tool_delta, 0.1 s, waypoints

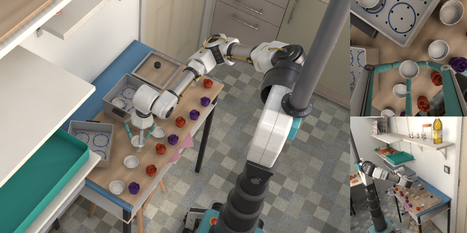R -20 1598 1082, -8 100 4, 89 9 -45, 52, tips 0 -32 200, 29 16 200, -28 16 200. Base. Camera 1640, 6 79 60, 100 -8 0

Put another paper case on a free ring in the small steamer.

R502492429500502524497t500501500i498499500m501499499 B500500500
